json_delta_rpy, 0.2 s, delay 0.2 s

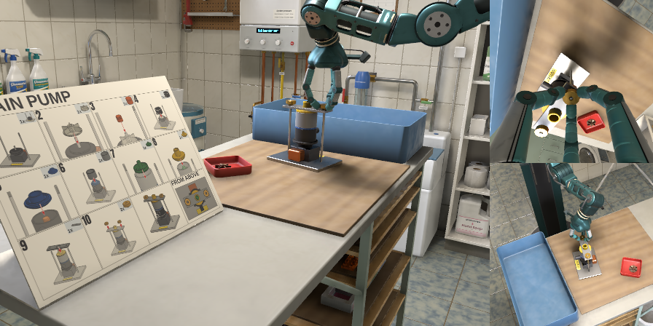R 601 163 176, 0 0 -100, -14 99 0, 23, tips 0 -20 152, 17 10 152, -17 10 152. Base. Camera -91 1160 371, 67 -68 -29, -71 -70 2

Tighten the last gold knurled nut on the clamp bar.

{"arm": {"rotation": {"roll": 0.0, "pitch": -0.1, "yaw": -0.1}, "grip": 0.20, "thumb": {"thumb_x": 0.0, "thumb_y": -2.1, "thumb_z": 0.2}, "index": {"index_x": 2.6, "index_y": 1.9, "index_z": 0.4}, "middle": {"middle_x": -2.5, "middle_y": 1.3, "middle_z": 0.4}}}
